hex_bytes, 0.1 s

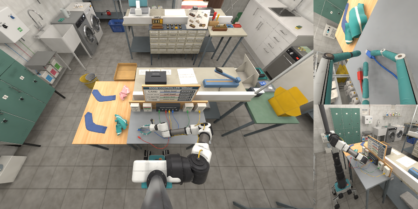R -181 1130 328, -84 54 6, 54 84 -3, 31, tips 0 -22 200, 19 11 200, -19 11 199. Base. Head 0 60. Camera 2019, 0 87 49, 100 0 0

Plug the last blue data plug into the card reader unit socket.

80E8098398007DC7E9D29800800800800800800800800800800800800800800
